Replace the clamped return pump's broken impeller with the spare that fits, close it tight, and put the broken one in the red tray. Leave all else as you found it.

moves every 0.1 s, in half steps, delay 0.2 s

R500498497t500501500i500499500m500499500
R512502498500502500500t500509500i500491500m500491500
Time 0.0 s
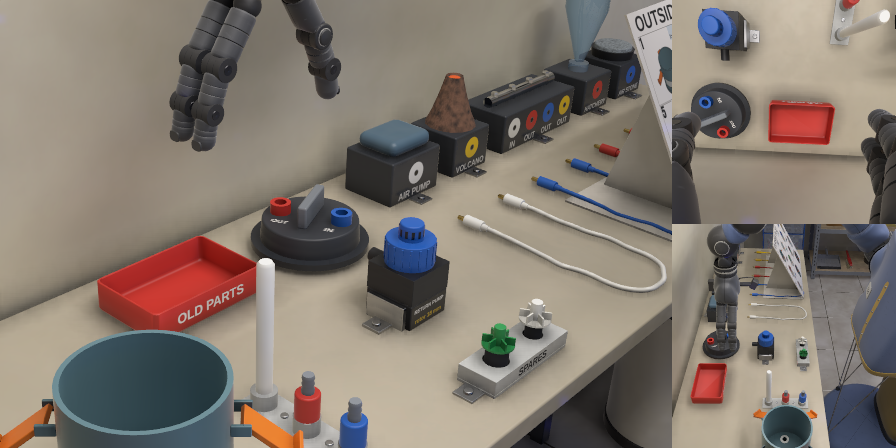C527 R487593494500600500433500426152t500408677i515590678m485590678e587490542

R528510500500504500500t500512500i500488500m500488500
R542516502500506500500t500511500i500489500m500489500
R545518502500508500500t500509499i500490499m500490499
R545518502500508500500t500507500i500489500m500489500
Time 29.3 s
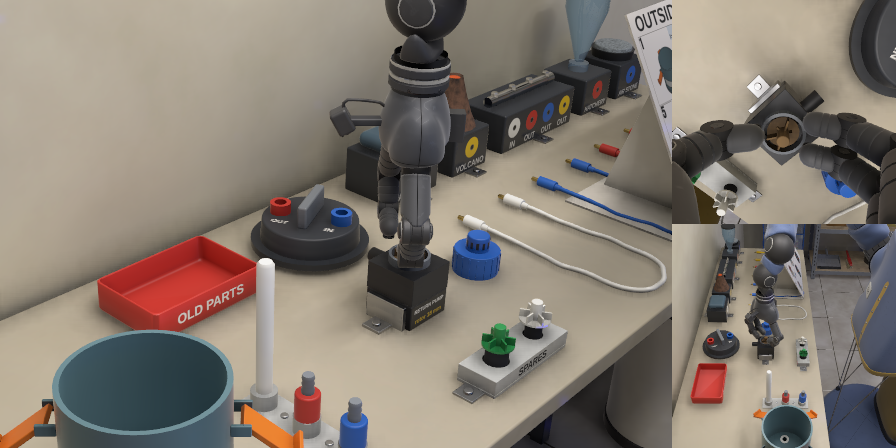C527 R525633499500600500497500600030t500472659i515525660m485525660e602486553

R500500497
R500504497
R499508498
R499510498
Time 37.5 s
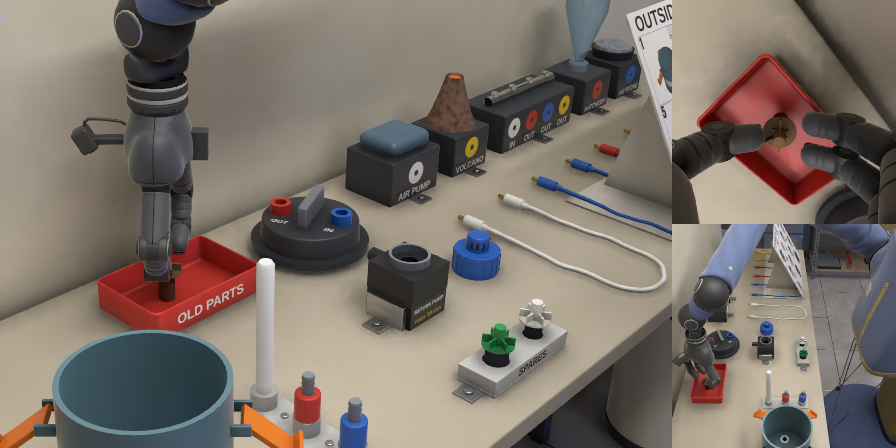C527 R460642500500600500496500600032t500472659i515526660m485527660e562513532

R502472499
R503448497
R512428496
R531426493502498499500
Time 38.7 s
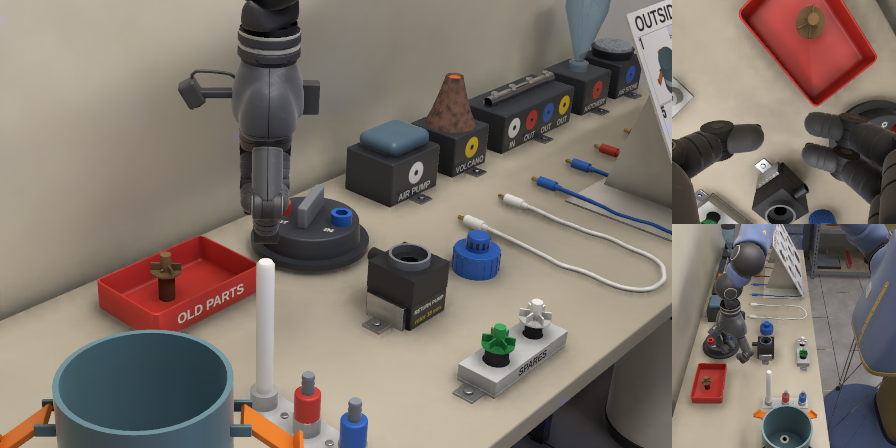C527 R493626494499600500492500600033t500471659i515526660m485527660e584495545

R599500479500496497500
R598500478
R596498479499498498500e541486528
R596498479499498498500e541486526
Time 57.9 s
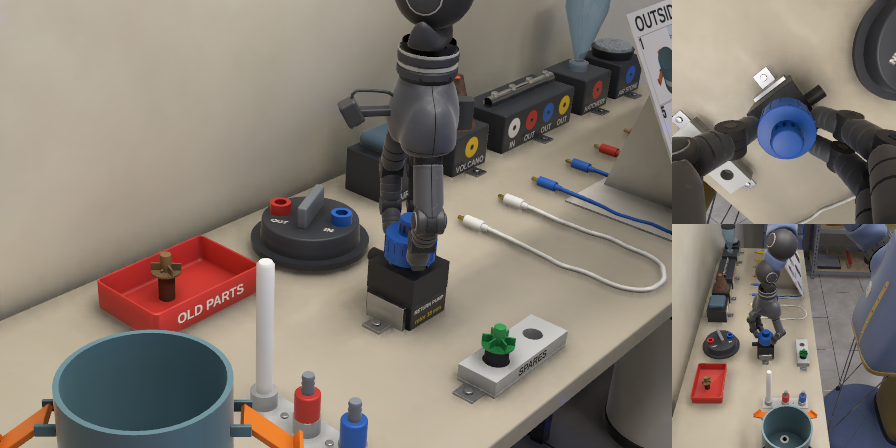C527 R526630498500600501491499600044t500467676i515534678m485533678e601494563

R499500498498568501500
R499500498500582500500e493520516
R499500496500592500500
R499500498500596500500
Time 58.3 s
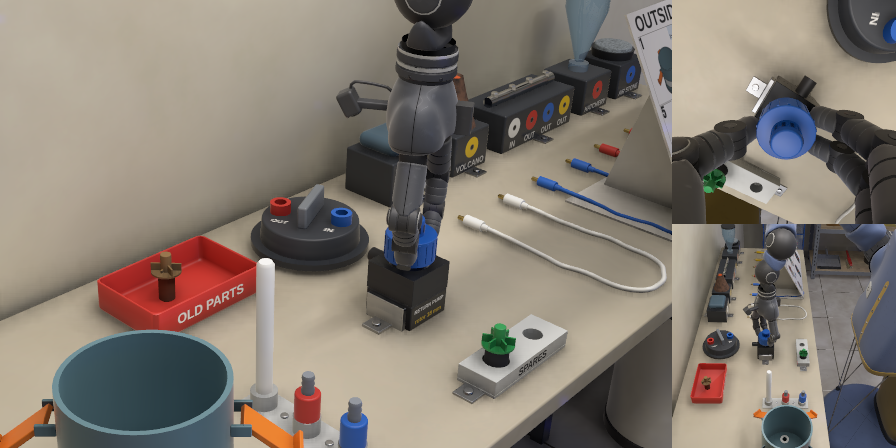C527 R526630498500600500538500592044t500467676i515533678m485533678e600497566

R499500498498596501500e495526519
R500500497498598501500
R500500497500598500500
R502500499500596500500e491526518
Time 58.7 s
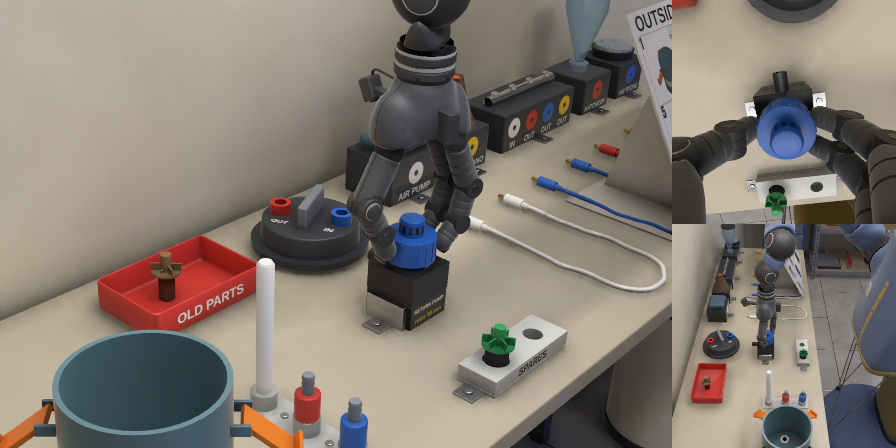C527 R526630498500600500590500544044t500467676i515533678m485533678e599502570

R502500499500596500500
R502500499500596500500
R502500499500596500500e497524515
R503500497501598502500
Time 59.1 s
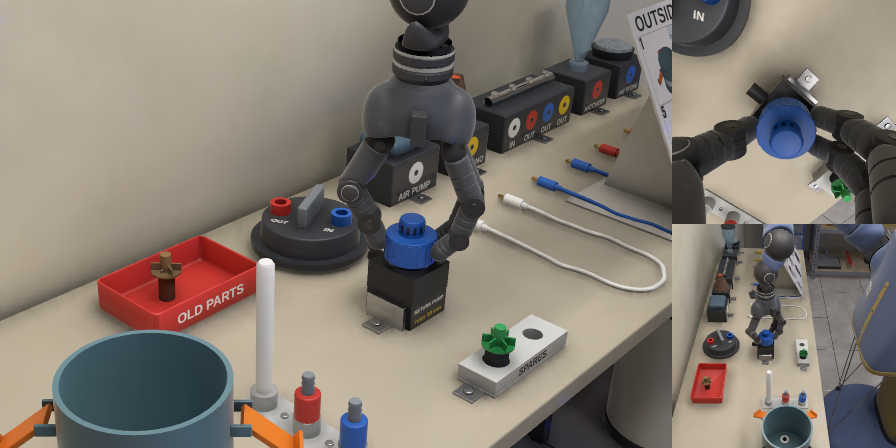C527 R526630499501600500597499474044t500467676i515533678m485532678e597507573

R503500497501598502500
R503500497500598500500e495524517
R503500497500596500500
R503500497501596502500
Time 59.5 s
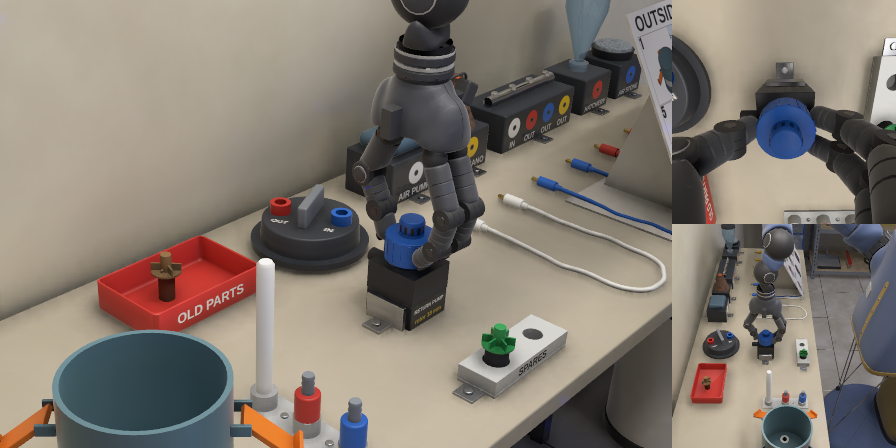C527 R526630499500600500555499416044t500466676i515533678m485532678e596512576

R503500497500596500500e494522512
R503500495500596500500
R503500495502596499500
R503500495502596499500e493520508
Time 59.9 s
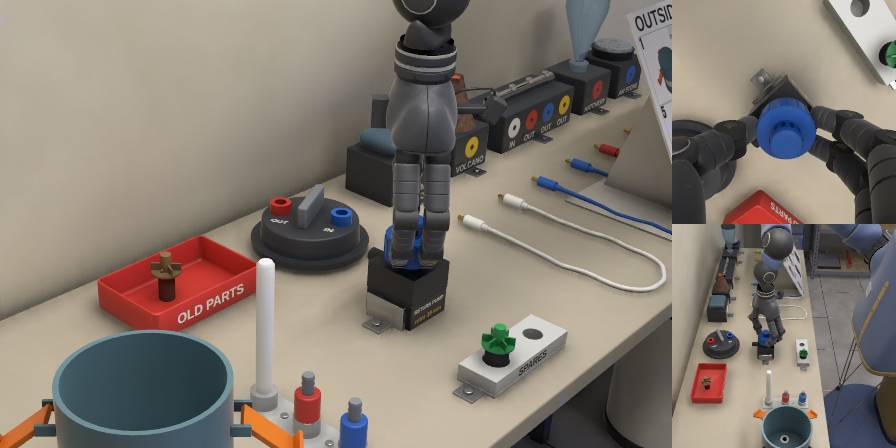C527 R526630499500600499486499401044t500466676i515533678m485532678e595516579

R503500495500598500500
R503500495501596502500
R503500495500592500500e492520506
R502500493502588499500t500525492i500481494m500480494e501484492
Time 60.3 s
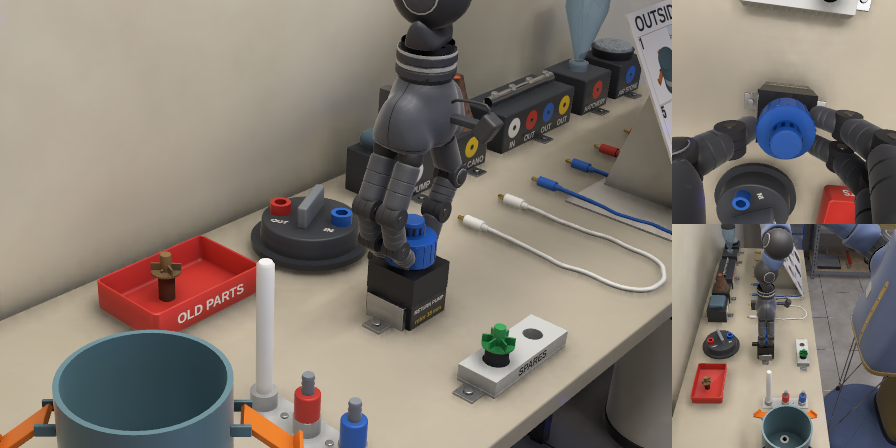C527 R526630499500600500424499435044t500467676i515533678m485532678e594521581

R501500494502562499500t500511497i500492498m500491498e508462481
R502500496502528499500t500499500i500501500m500501500e509466482
R502500496500508500500t500498500i500502500m500502500
R502500496500498500500t500497500i500503500m500503500e503492497
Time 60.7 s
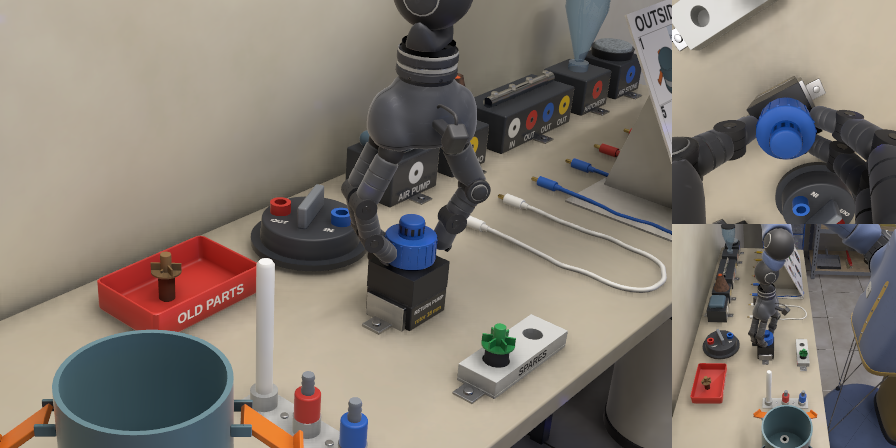C527 R527630499500600500403500475045t500466676i515534678m485533678e595515578

R500500497500470500500t500496500i500503500m500503500e508474488
R500498497500436500500t500493500i500507500m500507500
R499496496500416500500i500505500m500506500e508476488
R500498497500408500500m500504500
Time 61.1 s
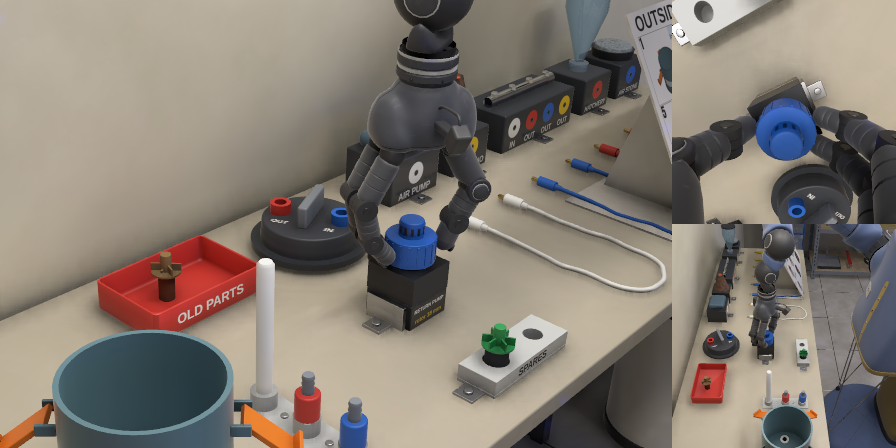C527 R527631499500600500411500454054t500461676i515538678m485537678e596511575

R500498497500406500500t500499500e506480488
R500498497500406500500
R499498498502410499500
R499498498500410500500e502500499
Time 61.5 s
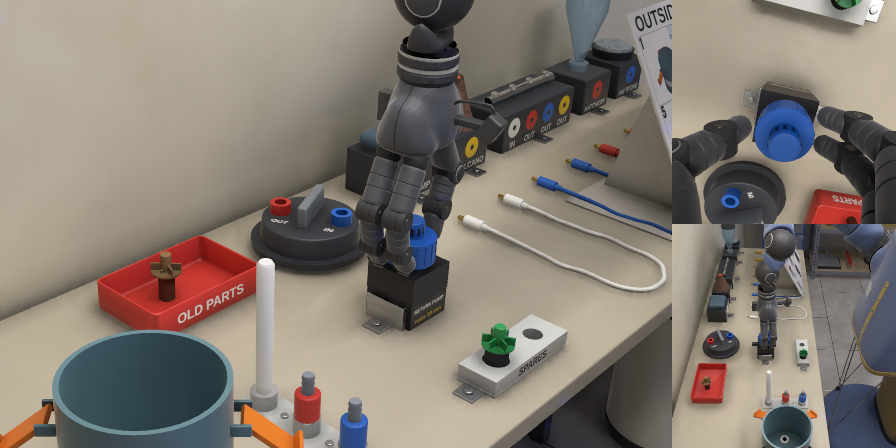C527 R527631499500600500461500408061t500457676i515541678m485541678e598506573

R499496498500406500500
R502498499500404500500
R500498497500404500500
R499498496500404500500e503480485
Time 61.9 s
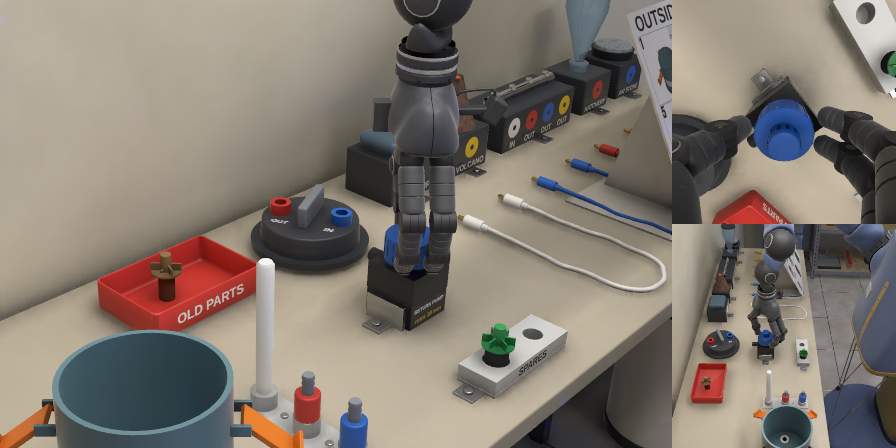C527 R527630499500600500529500404061t500457676i515541678m485541678e598504571

R497498497500402500500
R500496497501402502500
R502498499500404500500e507480484
R500498497502404499500
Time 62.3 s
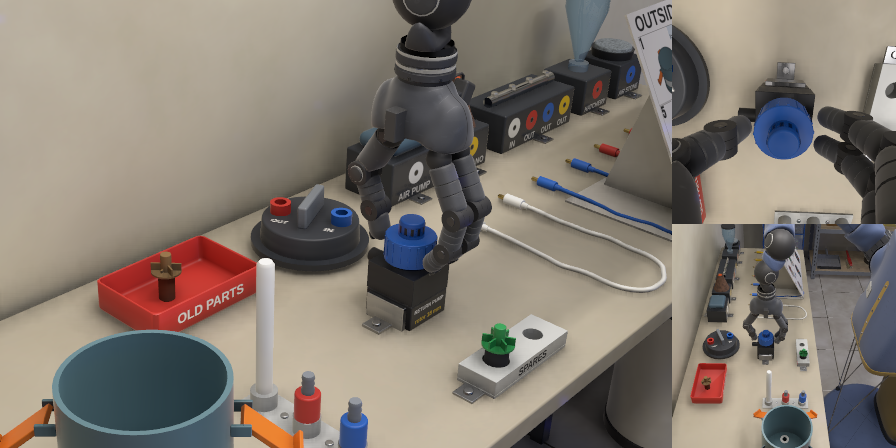C527 R526631499500600500585500447061t500457676i515541678m485541678e599500568

R497498497500402500500
R499498498500402500500e506480485
R500496500500404500500
R500498497500404500500
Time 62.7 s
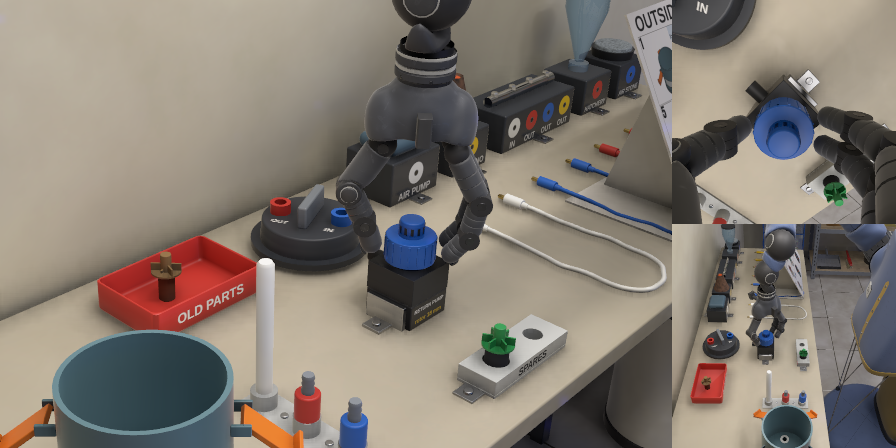C527 R526631499500600500599500517061t500457676i515541678m485541678e601495564

R500498497500404500500e506480479
R499498498500404500500
R500496497500402500500
R500498497500402500500e505478478
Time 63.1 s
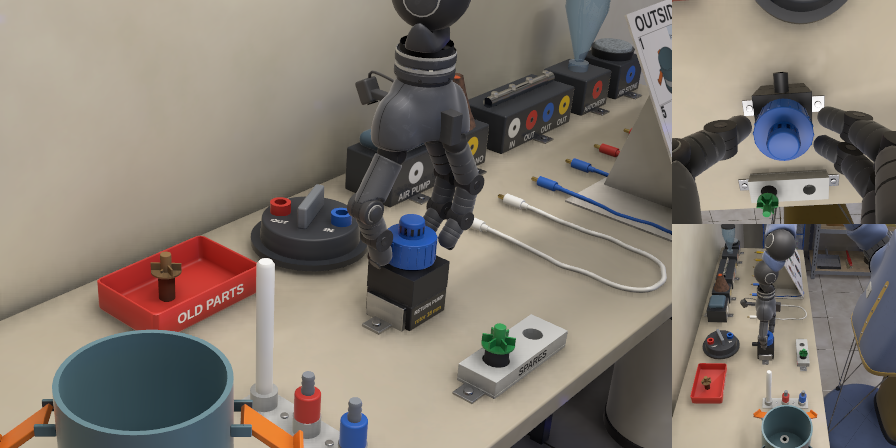C527 R526631499500600500563500578061t500457676i515541678m485541678e602490559

R500498497500404500500
R499498498500410500500t500504500i500496500m500496500
R499498498500442500500t500505500m500495500
R500498497500476500500i500496500
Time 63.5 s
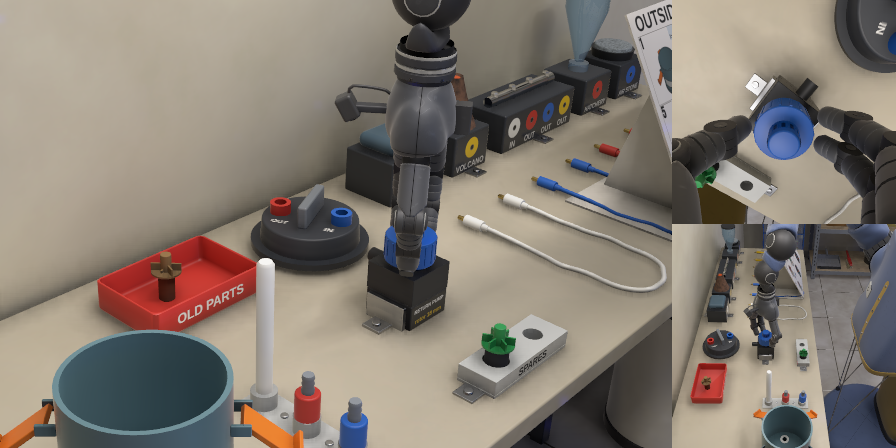C527 R526631499500600500497500600060t500458676i515541678m485541678e603485554

Rt500505500i500496500m500495500
Rt500505500i500496500m500495500
Rt500499500i500496500m500495500
Ri500496500m500495500
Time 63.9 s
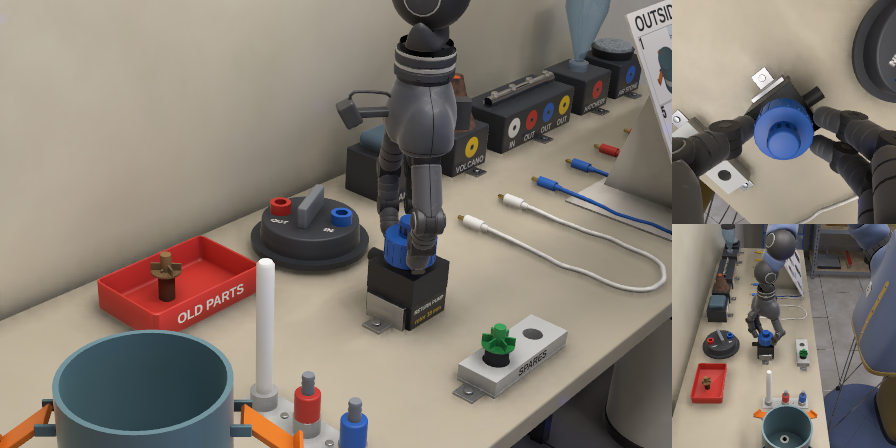C527 R526630499500600500486500599050t500463677i515536678m485535678e603484554

Ri500496500m500501500
Ri500496501m500501500
Ri500500501
Rt500511498i500493498m500490498
R500498497501506502500t500522494i500484495m500482495
R500498497501540502500t500530489i500477492m500475492e496508508
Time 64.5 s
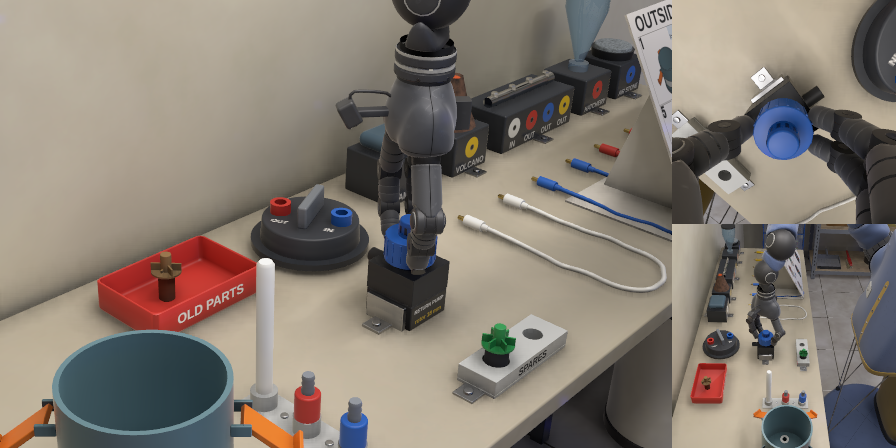C527 R526630499500600500487500599048t500462676i515532678m485533678e603484554

R500498497500576500500t500529490m500477493
R500498497500594500500t500529490i500477493m500476493e493524526
R499498498500596500500
R500498497500596500500e495524525
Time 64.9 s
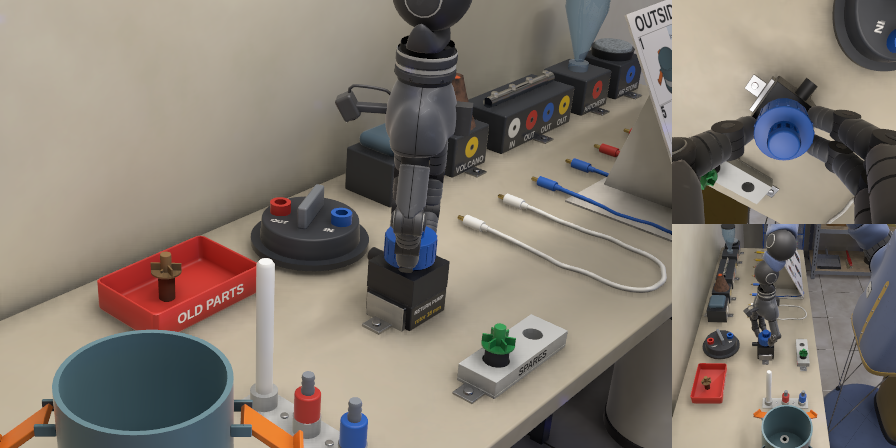C527 R526631499500600500533500595044t500465676i515531678m485531678e602487557

R500498497500598500500
R500498497500598500500e495524525
R500498497501596502500
R500498497501596502500
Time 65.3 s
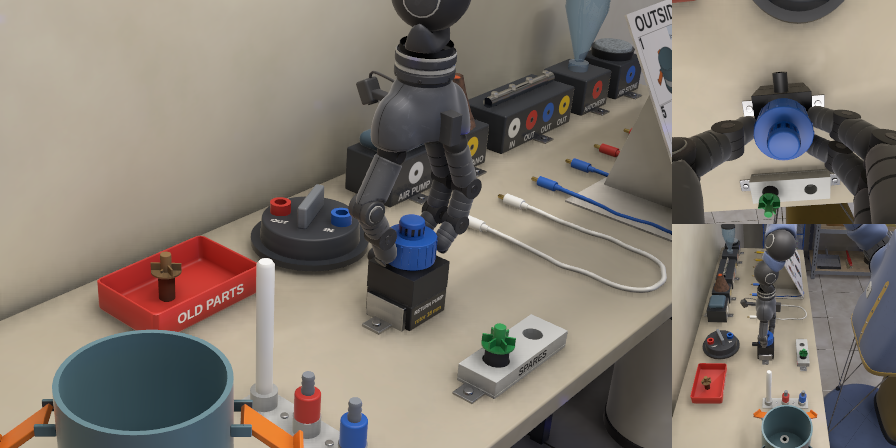C527 R526631499501600500587499549044t500465676i515530678m485531678e601492562

R499498498500598500500e496524524
R499498498498598501500
R500498497501596502500
R500498497501596502500e492524519
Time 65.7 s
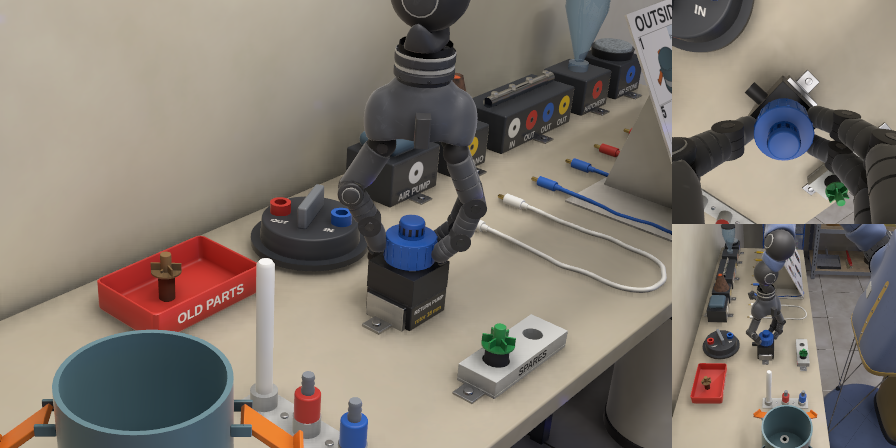C527 R526631499501600500598499479044t500465676i515531678m485531678e600497566

R499498498501596502500
R500498497501598502500e494524518
R499498498500598500500
R499498498500598500500e494522515
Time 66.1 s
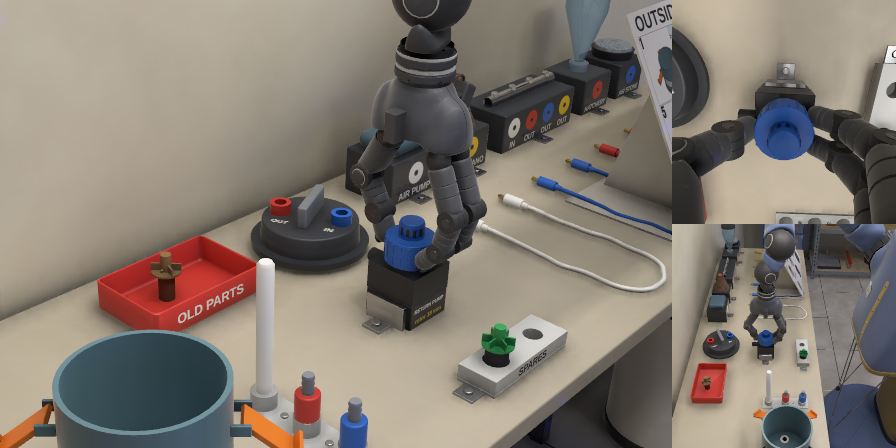C527 R526631499500600500560500420044t500465676i515531678m485531678e598502570

R500498497501596502500
R500498497501596502500
R499498498501596502500e493522513
R499498498502598499500
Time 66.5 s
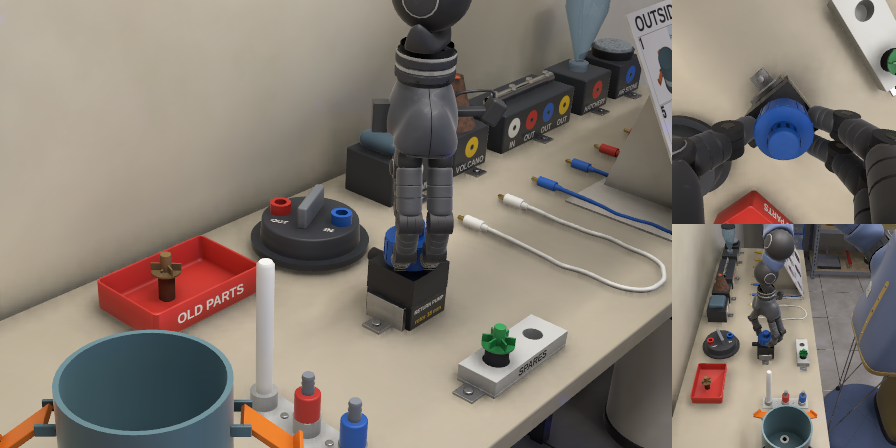C527 R526631499500600499492499400044t500465676i515531678m485531678e597508574

R500498497502598499500e492520509
R500498497500596500500
R500500497501596502500e493522511
R502498499502596499500t500526492i500479494m500478493
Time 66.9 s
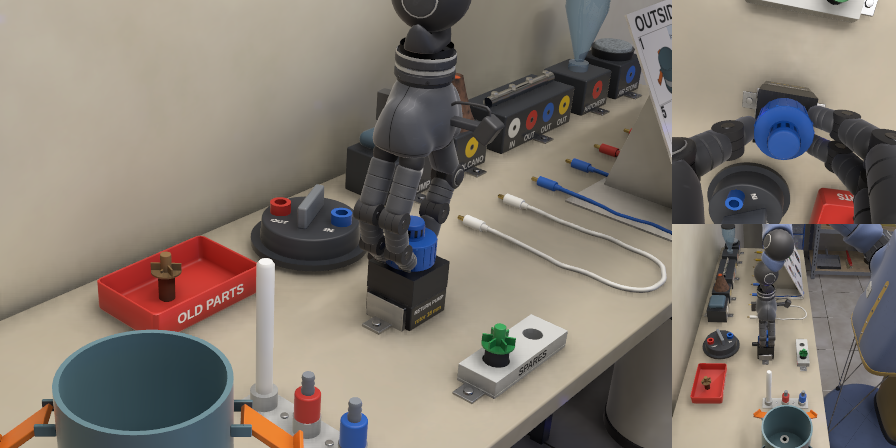C527 R526631499500600499428500431044t500465676i515531678m485531678e596512576

R500498497502570499500t500512497i500490498m500490498
R500500497502534499500t500499500i500500501m500500501
R502498499502512499500t500498500i500502500m500502500
R502498499500502500500t500497500i500503500m500503500
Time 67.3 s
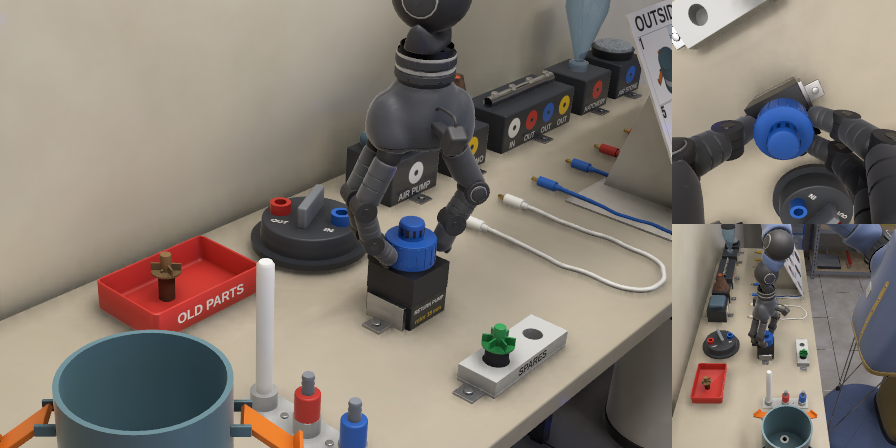C527 R526631499500600500403500474045t500464676i515531678m485532678e595515578

R500500497500470500500t500497499i500504499m500503499e505492496
R500500497502432499500t500494500i500508499m500508499
R500498497502408499500t500496501i500508500m500507500e504480489
R500498497500402500500t500498501i500505500
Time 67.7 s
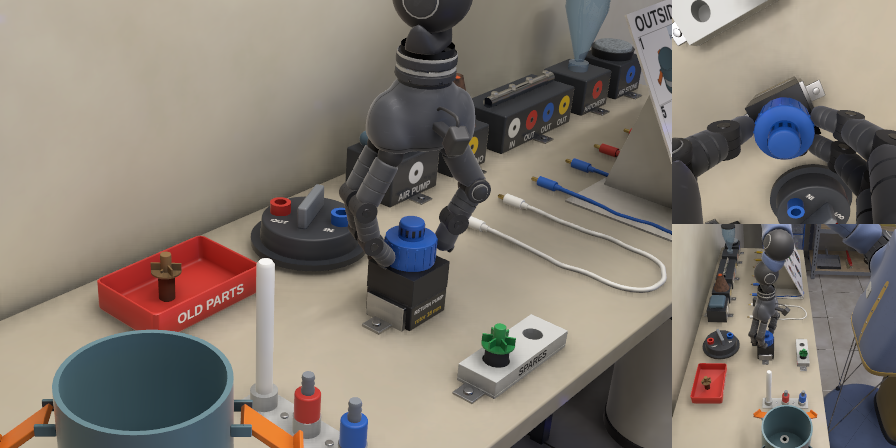C527 R526631499500600500411500454054t500460675i515536678m485536678e595513577

R500498497500402500500e507482492
R500498497500404500500
R500496497500404500500e506480488
R500498497502404499500
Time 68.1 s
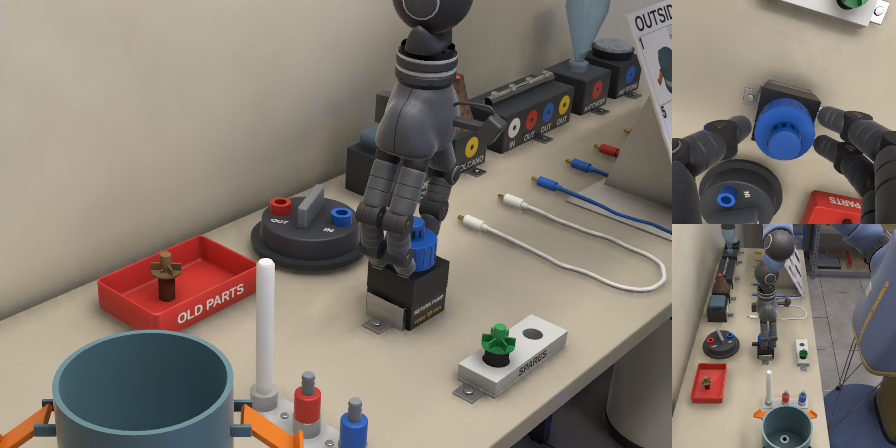C527 R526631499500600500465500406061t500457676i515541678m485541678e596509574

R500498497502402499500e504480486
R499498498500402500500
R499496498500404500500e508480488
R502498499500404500500
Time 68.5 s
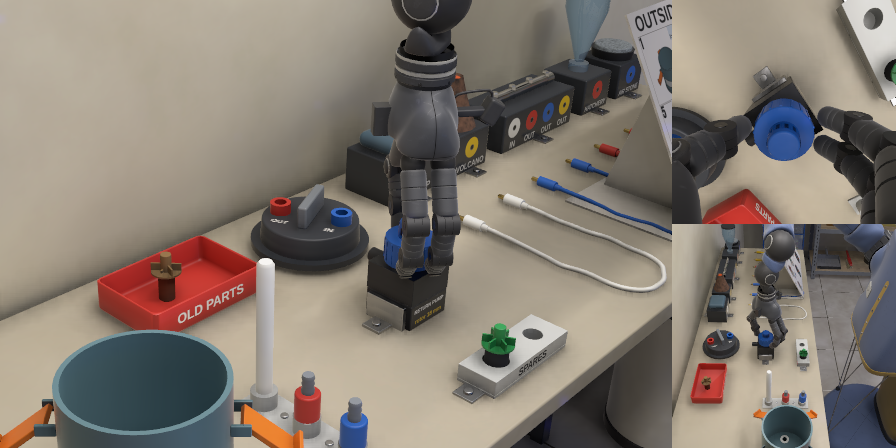C527 R526631499500600500536500407061t500457676i515541678m485541678e598504571

R500498497500404500500e506480485
R500498497500404500500
R499498496500402500500e506478482
R500498497500402500500
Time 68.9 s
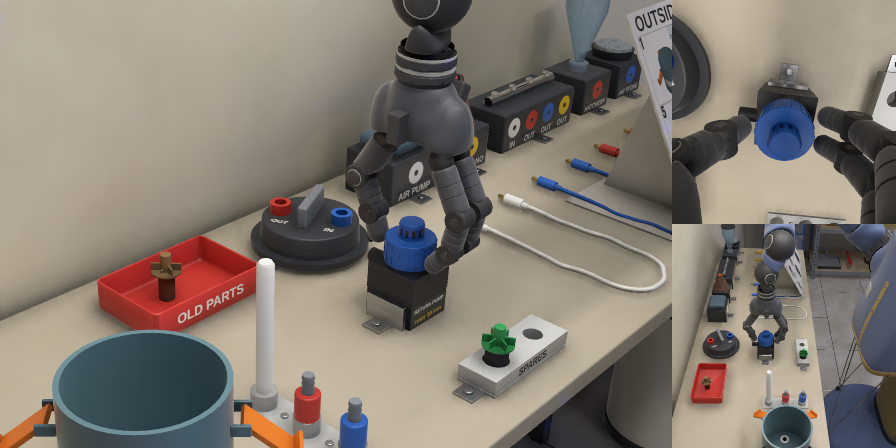C527 R526631499500600500588500453061t500457676i515541678m485541678e599500568

R500496497500404500500
R500498497500404500500e505480483
R499498498500404500500
R499498498500402500500
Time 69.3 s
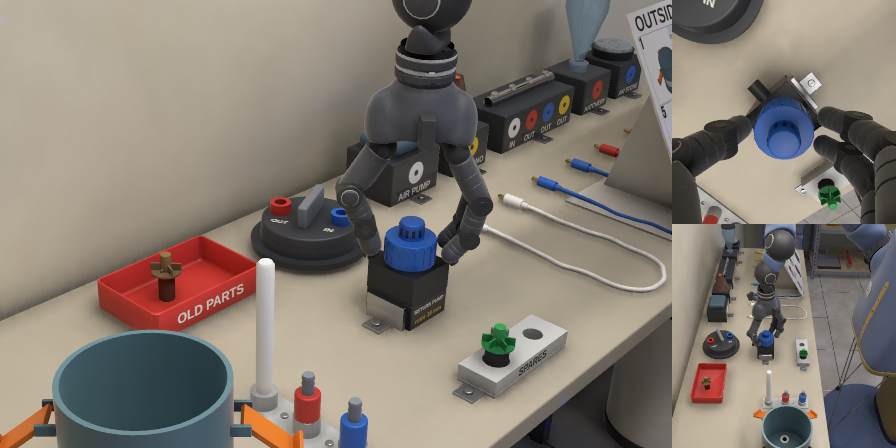C527 R526631499500600500597500523061t500457676i515541678m485541678e600495564

R500498497500402500500e505478478
R500498497500404500500
R500496497501404502500
R500498500501402502500e505480478
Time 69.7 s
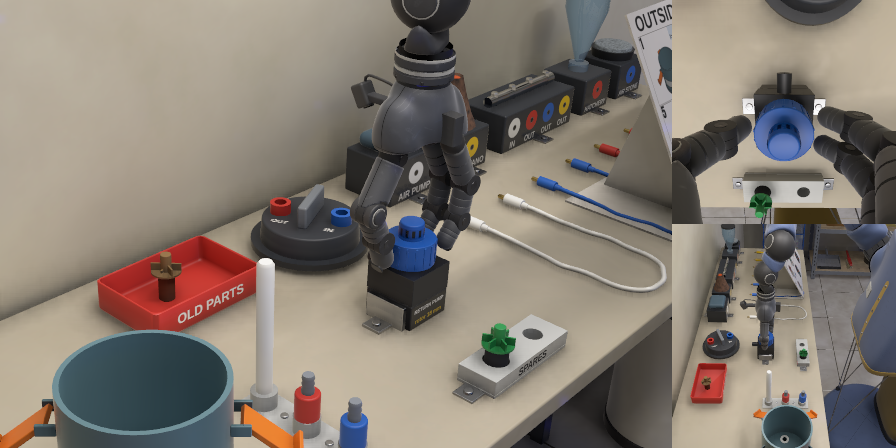C527 R526631499500600500557500582061t500457676i515541678m485541678e602489559

R500496497500402500500
R500498497502422499500t500505500i500495500m500495500
R500498497500456500500
Rt500505500m500495500
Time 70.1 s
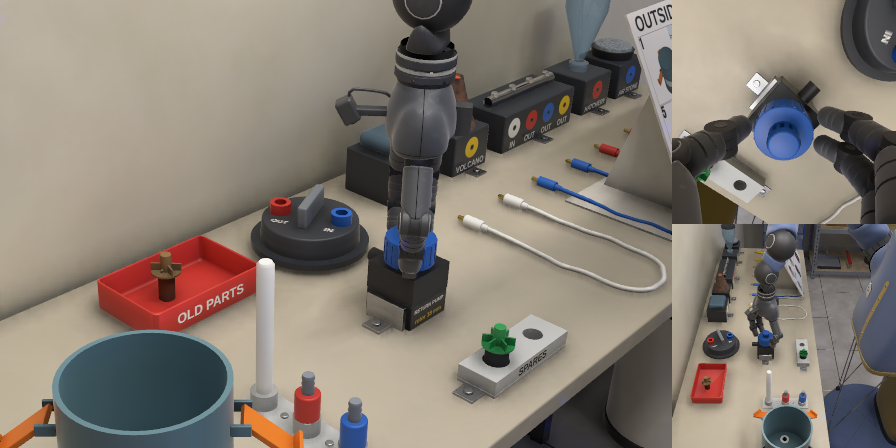C527 R526631499500600500493500600060t500458676i515540678m485540678e603485554

R500498497500498500500t500505500i500495500m500495500
R500498497t500500501i500495500m500495500
Rt500499500m500495500
Ri500496500m500495500
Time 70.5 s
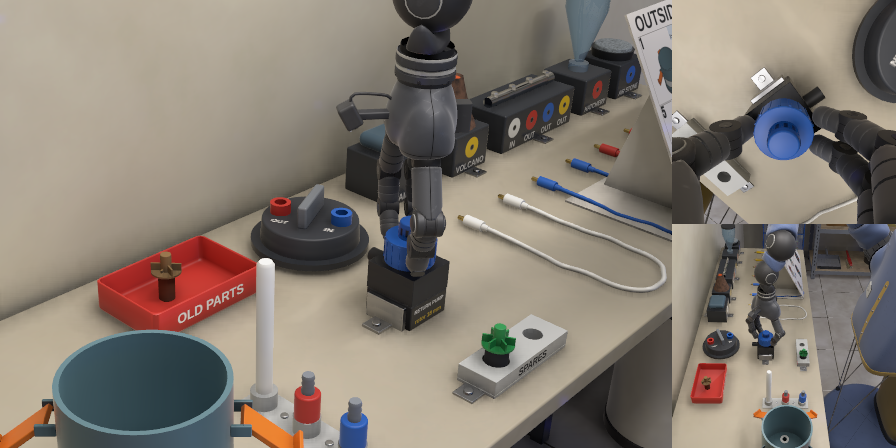C527 R526631499500600500486500599049t500462677i515534678m485534678e603485554

Ri500495501m500500499
Rt500501500i500501500m500499500
Rt500511498i500494498m500492498
Rt500523493i500485495m500482495
R500498497500518500500t500531489i500477492m500475492
R500498497500556500500e496514514
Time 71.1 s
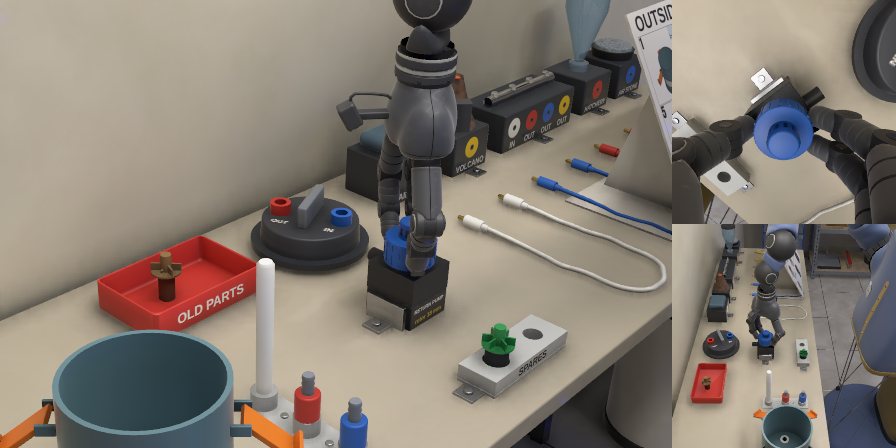C527 R526631499500600500487500599045t500464676i515531678m485532678e603485554

R499498498500586500500t500529490i500477493m500475492
R500498497500596500500e495524525
R500498497500598500500
R500498497500598500500
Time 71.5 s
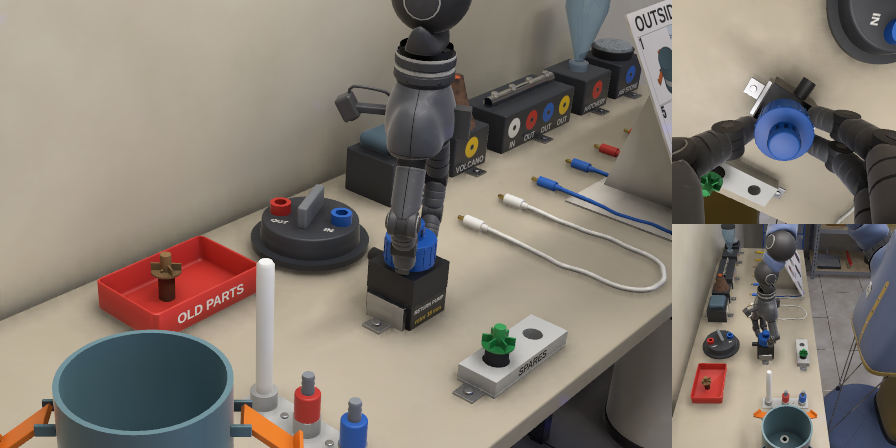C527 R526631499500600500540500592044t500465676i515530677m485531678e602488557

R500498497500598500500e495524525
R500498497501598502500
R500498497501598502500
R500498497498598501500e495526525
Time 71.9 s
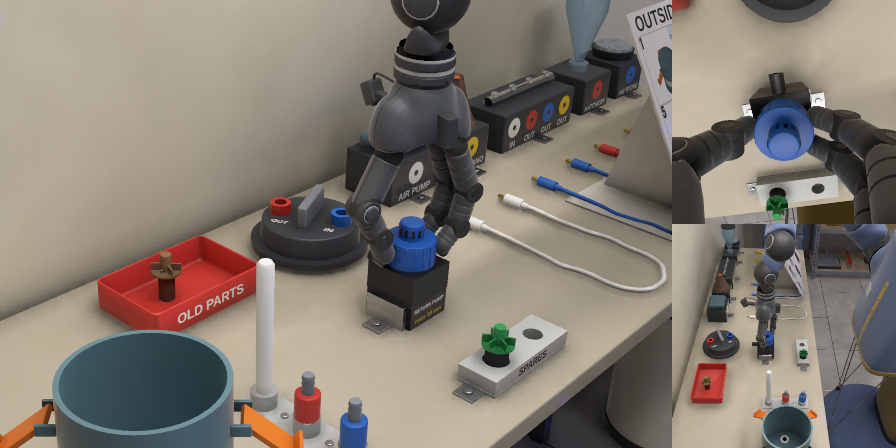C527 R526631499500600500591499542044t500465676i515530677m485531678e601493562

R500498497498598501500
R500498497501598502500
R500498497500596500500e494524518
R500498497500598500500
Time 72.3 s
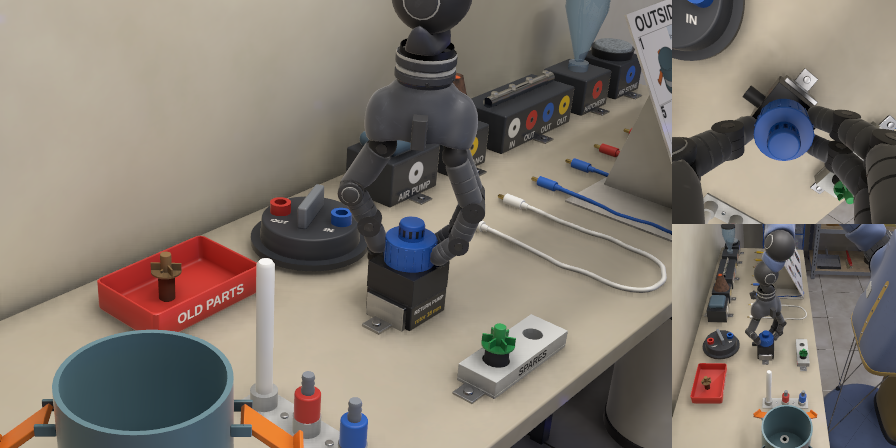C527 R526631499500600500596500471044t500465676i515530677m485531678e599499567

R500498497501594502500
R500498497501588502500e494522515
R499498498500578500500
R499498498500568500500
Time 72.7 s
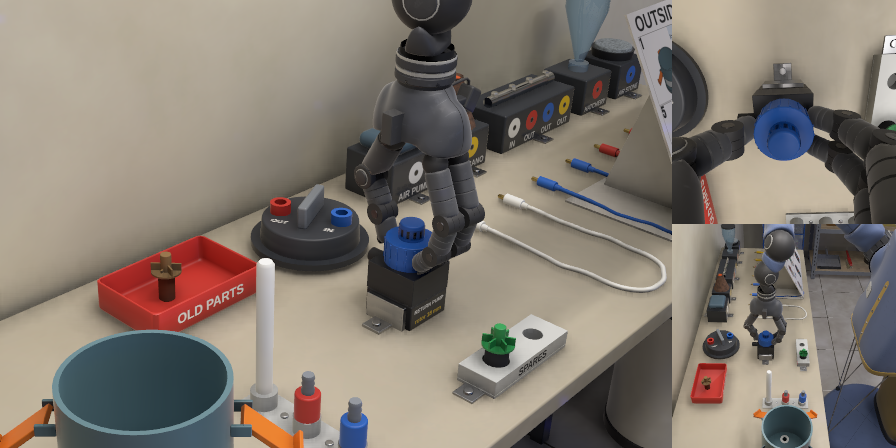C527 R526631499500600500555500416044t500465676i515530677m485531678e598503571

R499498498501560502500e495514509
R499498498503552500500
R499498498503548500500
R499498498500548500500
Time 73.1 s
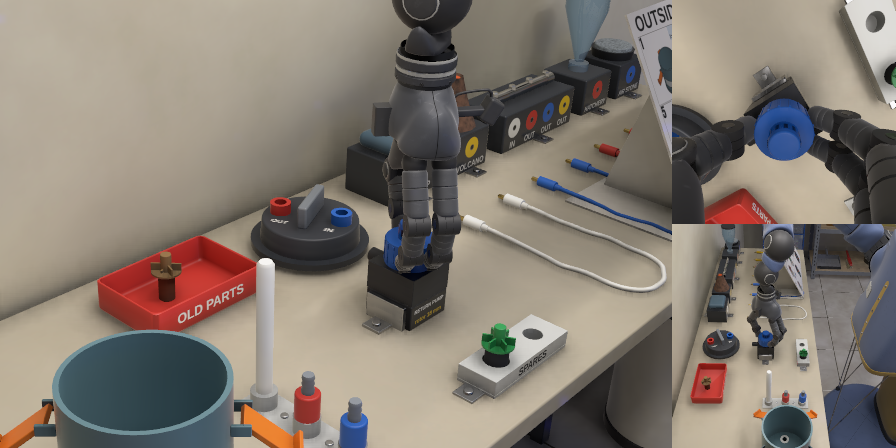C527 R526632499500600500512500401044t500465676i515530677m485531678e597506573

R499498498500548500500e499510508
R499498498501548502500
R499498498503542500500
R500498497500500500500
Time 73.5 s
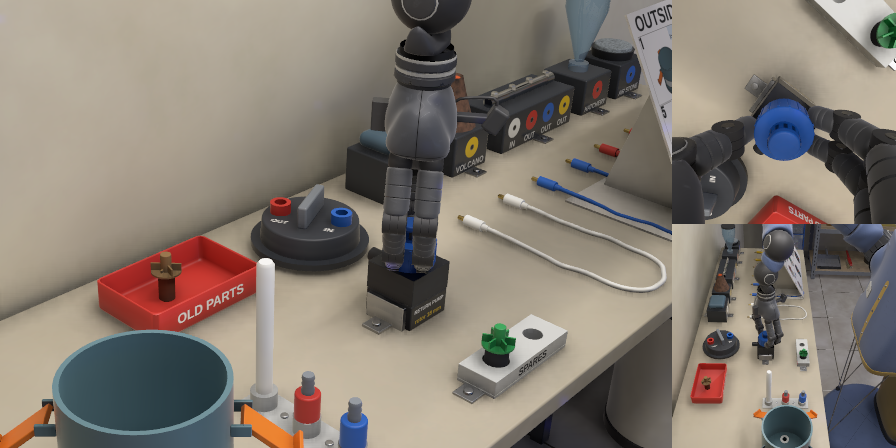C527 R526632499500600500478500403043t500465676i515530677m485531678e597509574

hold
hold
hold
hold
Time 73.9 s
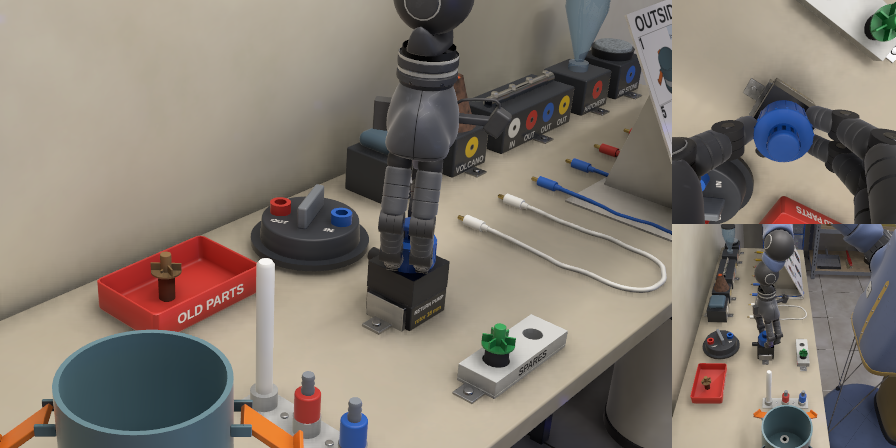C527 R527632498500600499478499403043t500465676i515529677m485531678e597509575

R500498497500500500500
hold
hold
hold
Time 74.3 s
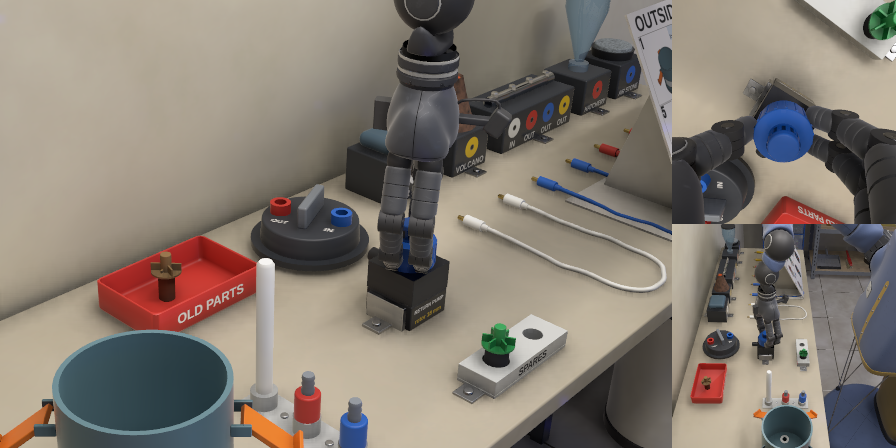C527 R527632498500600499477499403043t500465676i515529677m485531678e597509575

hold
R500498497500500500500
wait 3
R499498498500496500500t500519494i500486496m500483495
R499498498502492499500t500505499i500497499m500496499
Rt500499500i500501500m500501500
R497494497501498502500t500498500i500502500m500502500
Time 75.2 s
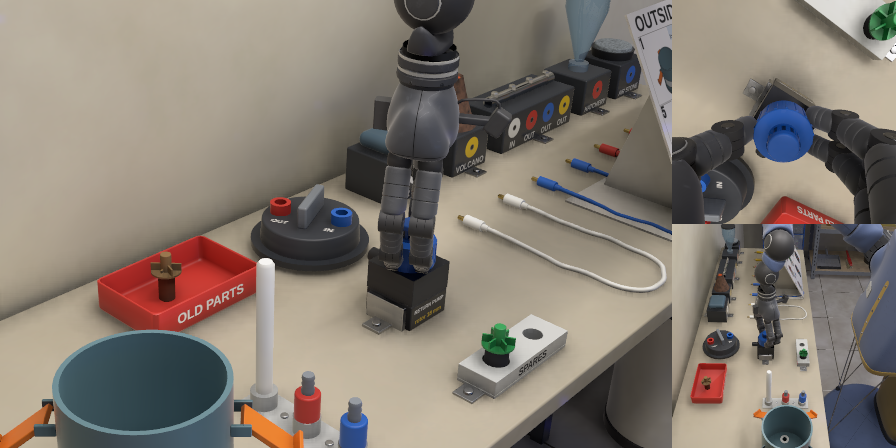C527 R527631499500600499479499402044t500464676i515529677m485531678e597509575

R499476498t500497500i500503500m500503500
R500450497t500495500i500506500m500507500
R500424497t500493500i500510500m500508500
R502412496502500499500t500497500m500506500e532450482
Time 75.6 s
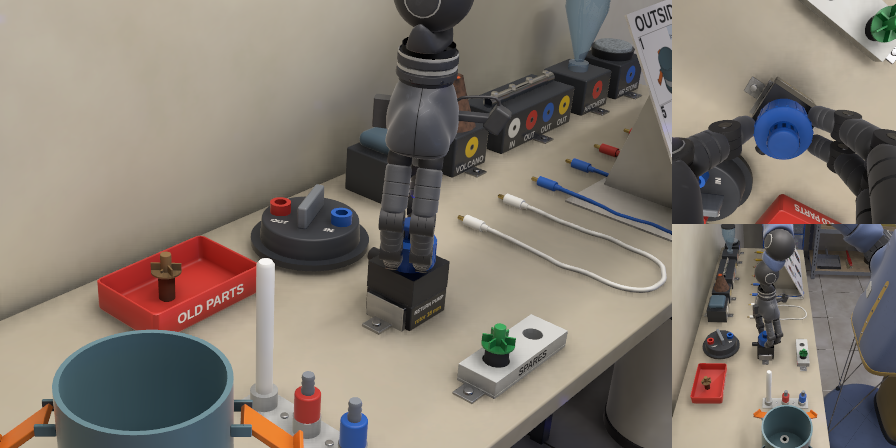C527 R526628499500600500480500402050t500461676i515533678m485534678e599506574

R499408496i500505500e534448478
R499412496e533456481
R500432497
R500452497
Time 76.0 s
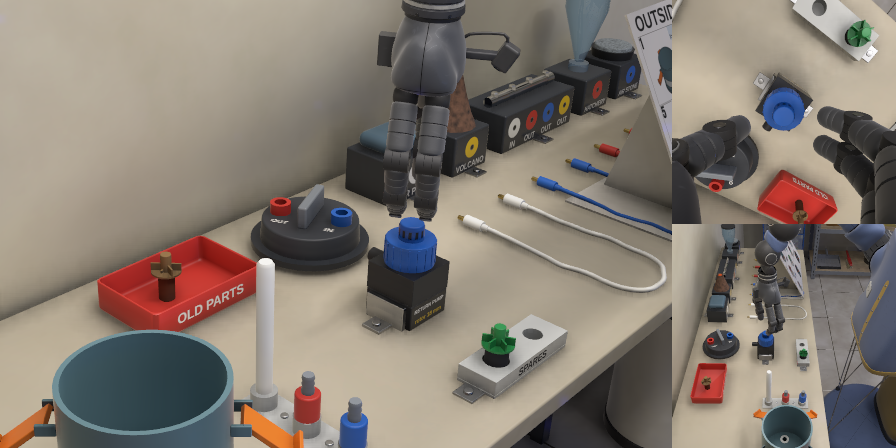C527 R526610498500600500480500402062t500457676i515541678m485541678e606496570

R499474498
R500492497
hold
hold
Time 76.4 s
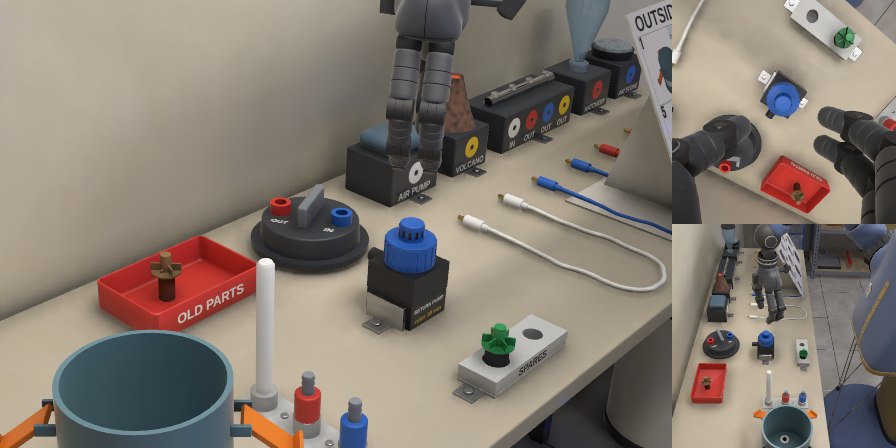C527 R526601499500600500480500402062t500457676i515541678m485541678e609493569

R500498497
hold
hold
hold
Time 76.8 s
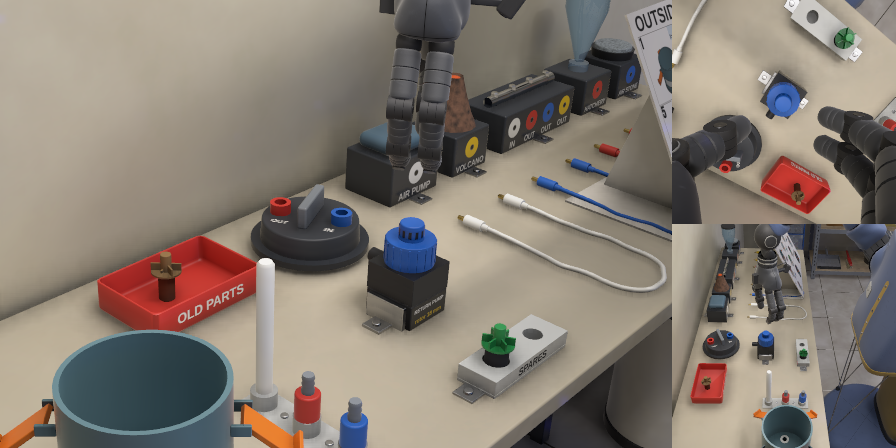C527 R527602498500600500480500402062t500457676i515541678m485541678e608493568

hold
hold
hold
hold
